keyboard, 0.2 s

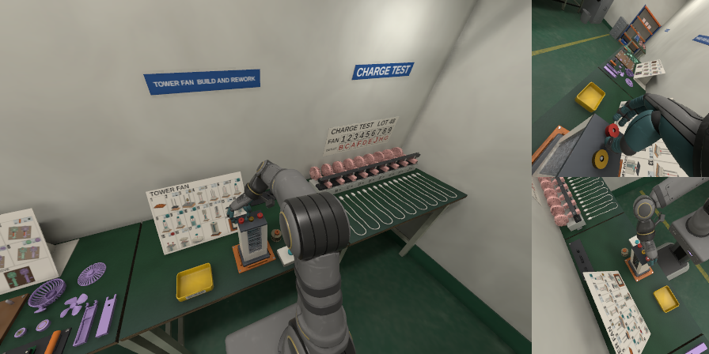R -92 517 429, 0 100 0, -98 0 -19, 28, tips 13 19 104, 20 59 105, 6 60 105. Base. Camera 776, 0 60 80, 100 0 0

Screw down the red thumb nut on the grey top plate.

> f1 s1 q23
